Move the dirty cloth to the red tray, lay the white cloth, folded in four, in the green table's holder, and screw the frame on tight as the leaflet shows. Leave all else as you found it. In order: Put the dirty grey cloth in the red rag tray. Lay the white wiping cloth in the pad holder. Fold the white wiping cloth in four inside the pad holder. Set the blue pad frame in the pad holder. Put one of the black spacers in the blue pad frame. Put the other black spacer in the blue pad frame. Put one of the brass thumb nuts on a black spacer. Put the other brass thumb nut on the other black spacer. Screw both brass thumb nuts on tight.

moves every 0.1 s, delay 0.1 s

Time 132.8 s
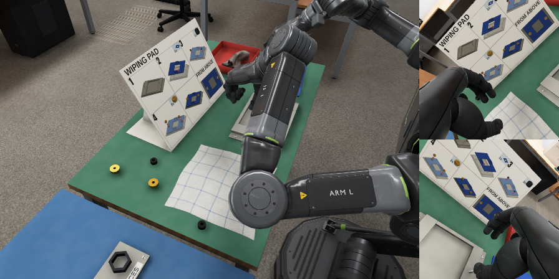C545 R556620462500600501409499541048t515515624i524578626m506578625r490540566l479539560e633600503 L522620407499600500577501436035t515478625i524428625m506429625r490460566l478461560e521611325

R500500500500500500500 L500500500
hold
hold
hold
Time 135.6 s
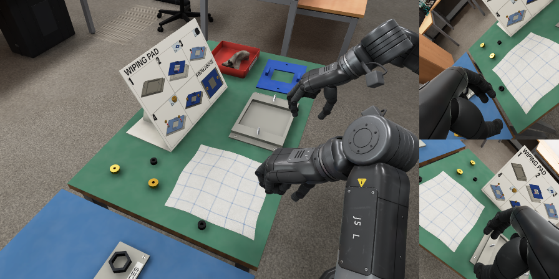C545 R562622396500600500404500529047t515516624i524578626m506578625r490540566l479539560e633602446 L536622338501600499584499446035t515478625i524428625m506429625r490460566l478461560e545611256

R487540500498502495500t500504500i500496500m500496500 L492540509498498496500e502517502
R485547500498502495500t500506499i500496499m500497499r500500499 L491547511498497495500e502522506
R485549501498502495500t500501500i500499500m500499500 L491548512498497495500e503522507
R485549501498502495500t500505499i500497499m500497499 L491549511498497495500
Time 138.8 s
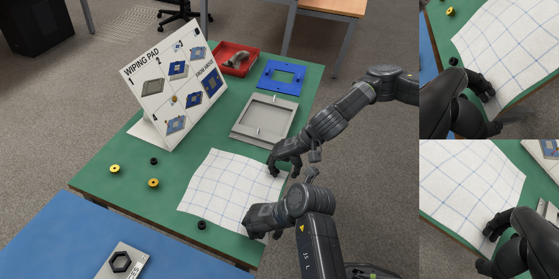C545 R558677392517598492409519536036t515522625i524574626m507572626r490540566l479539560e631628440 L537677343518598493587481455037t515478625i524425626m506429625r490460566l478461560e552636257

R518502492 L516502493
R511502495i499498499m499499499e502498502 L510501495i499505499
Ri500503500 L505501497i499504499
hold
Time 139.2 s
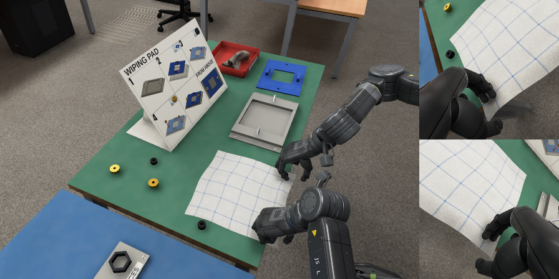C545 R564677389518598492409519536034t515522625i523567625m507573625r490540566l479539560e633628441 L542678341518598492587480455034t515478625i524430625m506429625r490460566l478461560e553637255

R502501499i500503501 Li500498501m500500501
Ri500503501m500498501 Li500496501
hold
Li500497500
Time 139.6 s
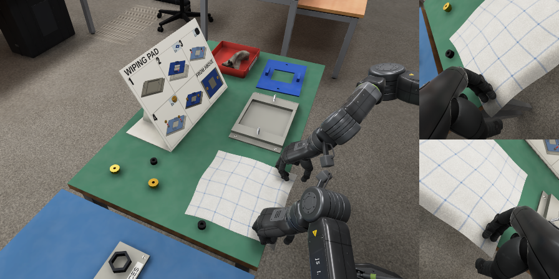C545 R564678389518598492409520536034t515522625i523570625m506573625r490540566l479539560e633628441 L542678341518598492587480455034t515478625i523431625m506428625r490460566l478461560e553637255

Ri501503500m500497500
Rt500499500i501504500m500498500 Lt500501500i500497500m501500501
R504499497503500506500t500493500i501511500m500505500 L504499499502500506500t500507500i501491500m501493501
R507497495506500514500t500492500i501513500m500507500 L508496499506500514500t500508500i501489500m501491500
R507497495509500519500i500511500m500508500 L508497499509500520500t500506500i500490500m500490500
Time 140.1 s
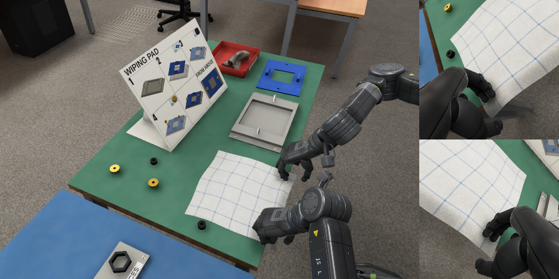C545 R564678389515599493408516536038t515520625i524574625m506573625r490540566l479539560e634628441 L543678341515599493588483455038t515480625i524426625m507427626r490460566l478461560e553638255

R505499497510500522500i500501500m500503500 L506501498511500522500i500498500m500496500
R504503498510500523500i499497500 L504506498511500523500i500502500m499501500
R503506499510500523500i500496500 L503508499511500523500i500503500e514515487
R502508499510500523500 L503509499511500523500e515516489
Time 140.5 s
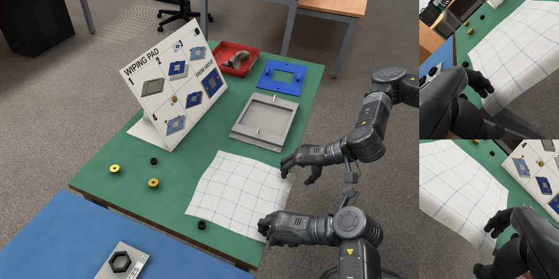C545 R565678388484598507408483536052t515514625i524582625m506580625r490540566l479539560e639634442 L544678341484598507587518455052t515486625i524419625m507419626r490460566l478461560e558643248

R502508499511500524500i500499500 L502509499510500524500e516518490
R502507499511500524500 L502509499511500524500e517519492
R500506499511500524500 L501509500511500524500e517518495
R496506501509500520500 L496508502509500520500e512513499
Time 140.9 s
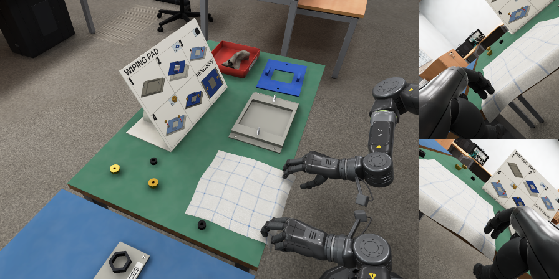C545 R565680388452585522421447530051t515514625i524580625m506580625r490540566l479539560e645642440 L543682341452585522575553460051t515486625i524420625m506420626r490460566l478461560e564650244

R491505503507499515500 L490506504506500515500
R487503506504500510500 L486503506504500509500
R486501506502500506500e494500498 L486501506503500506500
R490499504501500503500 L490499504
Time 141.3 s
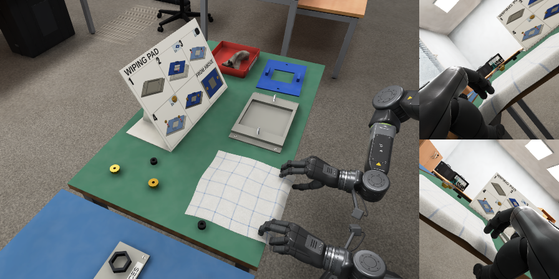C545 R560682390434569530435428524051t515514625i524580625m506580625r490540566l479539560e646647437 L539684343434569530561572466051t515486625i524420625m506420626r490460566l478461560e568654245

hold
hold
hold
Rt500502500i500498500m500498500 L501498499t500499500i500502500m500502500
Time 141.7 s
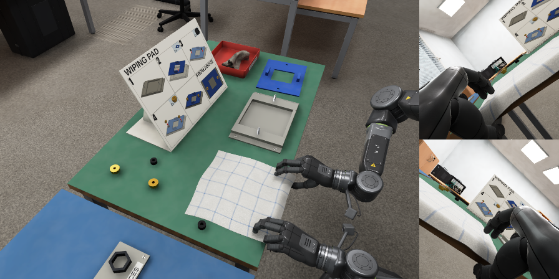C545 R558682391432567530437426523051t515514625i524580625m506580625r490540566l479539560e644647437 L537684344432567531559574467051t515486625i524420625m506420626r490460566l478461560e567654245

R502498500t500505500i500495500m500495500 L502498499t500495500i500505500m500505500
R503498499i500495500m500495500 L502498499m500505500
R503498499t500505500i500495500m500495500 L502497499t500495500i500505500m500505500
R503498499t500504500i500495500m500495500 L503497498t500496500i500505500m500506500
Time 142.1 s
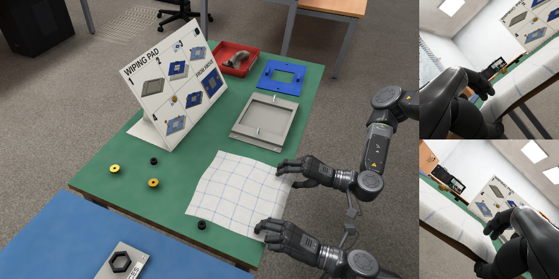C545 R558682391432567530437426523043t515518625i524576625m506575625r490540566l479539560e645647437 L537684344432567531559574467043t515482625i524424625m506424626r490460566l478461560e567654245

R503498499t500504500i500495500m500495500 L504497498t500496500i500505500m500506500
R503498499t500505500i500495500m500495500 L504497498t500495500i500505500m500506500
R504498499t500505500i500495500m500495500 L505497498t500495500i500505500m500506500
R504498498t500505500i500495500m500495500 L505497498t500495500i500505500m500506500
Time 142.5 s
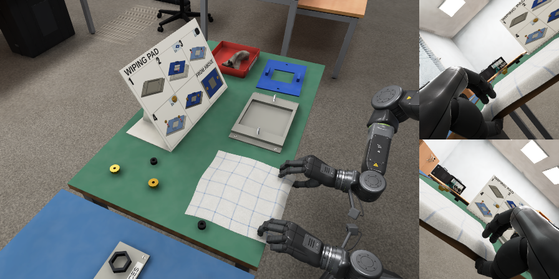C545 R559681390432567530437426523032t515522625i524569625m506569625r490540566l479539560e645647437 L538683343432567531559574467032t515478625i524430625m506431626r490460566l478461560e568654244

R504498498t500505500i500495500m500495500 L505497498t500495500i500505500m500506500
R504498498t500506500i500495500m500495500 L505497497t500494500i500505500m500506500
R504498499t500506500i500495500m500495500 L505497497t500494500i500505500m500506500
R503498499t500506500i500495500m500495500 L504497498t500494500i500505500m500506500
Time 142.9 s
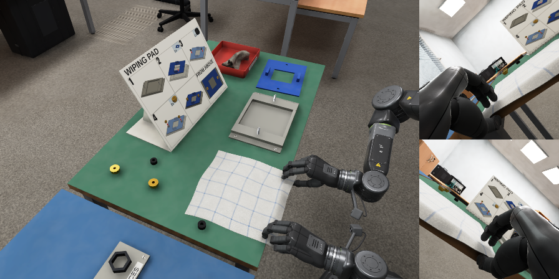C545 R561681390432567530437426523019t515529625i524563625m506563625r490540566l479539560e646647437 L540682342432567531559574467019t515471625i524437625m506439626r490460566l478461560e568654244

R502499499t500506500i500495500m500495500 L504497498t500494500i500505500m500506500
R502499499t500506500i500495500m500495500 L504497498t500494500i500505500m500506500
R502498499t500506500i500494500m500495500 L503497499t500494499i500505500m500506499
R502498499t500506500i500494500m500495500 L503497499t500494500i500505500m500507499
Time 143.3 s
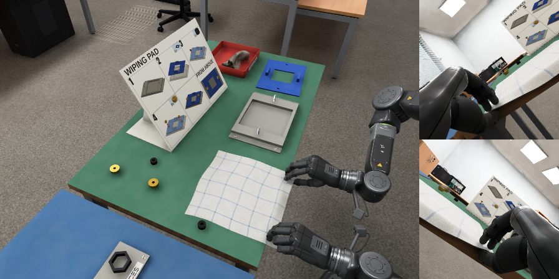C545 R562680389432567530437426523006t515536625i524557626m506557626r490540566l479539560e646647437 L542681342432567531559574468005t515464625i524443625m506446626r490460566l478461560e569654243

R502498499t499506500i500494500m500495500 L503497498t500494499i499506499m500506499
Rt499507499i500494499m500494499 Lt500494500i499507499
Rt500508499i499494498m500492499 Lt500492499i500506499
Rt500507497m500495497r500500499 Lt500497499i500506499m500503499
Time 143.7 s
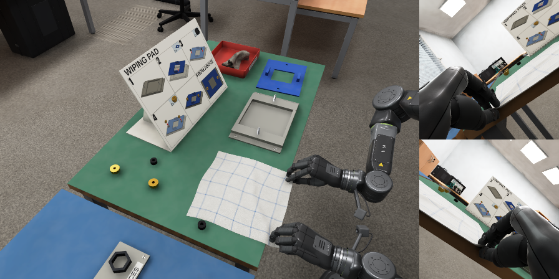C545 R562680389432567530437426523000t515540626i525552626m506554627r490540566l479539560e646647437 L543680341432567531559574467000t515462626i524448626m507450627r490460566l478461560e569654242

Rt501514495i497493497m499492495r500501498l500500498 Lt500490497i498504499m499507497r500500499
Rt501522493i496489496m498488494r500500497l501500497 L501499500t501484494i497506497m499510495r500500497l501500497
Rt502522493i496489496r500500497 Lt501478492i497508497m499511494
Rm499487494r500500497l501501497 Lr500500497
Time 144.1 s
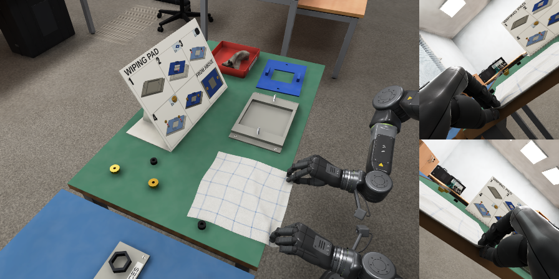C545 R562680389432567530437426523000t515541626i524551626m506553627r490540564l479539558e646647437 L543680341432567531559574467000t515461626i524450626m507450627r490460565l478461559e569654243

Rt502521492r500500497 Lm497511494r500500497l501499497
Rr500500497l500500498
Rr500500497l500500498 Lr500500497
Rl500500498 Lr500499497l500500498
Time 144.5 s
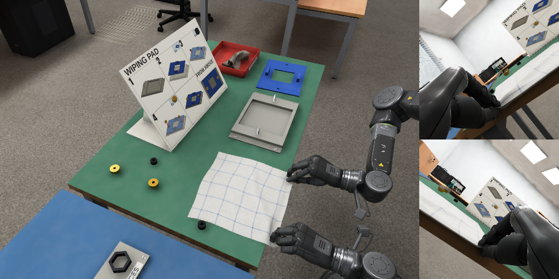C545 R562680389432567530437426523000t515542626i524550626m506552627r490540561l479540555e646647437 L543680341432567531559574467000t515460625i524451625m505451627r490460561l479460555e569654243

Rr500501497l500501498 Ll500500498
R499493500499500498500l500501498 L498493500499500498500r500499497l500500498e495494502
R497483501498500495500 L495482502498500496500l500499498e490490503
R495473503498500494500r500501499l500501499 L492473504497500494500r500499498e487486504
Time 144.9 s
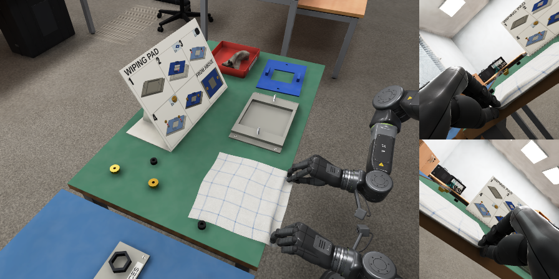C545 R562679389433568530436427523000t515541626i524550626m506552627r490541558l479541552e646647437 L543679341433568530560573467000t516460625i524451625m504452626r490459558l479460553e568654243

R494469503497500493500 L490469505496500492500e486485505
R491464504495501490500r499501499 L486464506495501490500r499498499l500499499e482479506
R488461505494503487500r499501499 L482461508494502487500e478472508
R485459506494504486500 L478459510493503486500e477467509
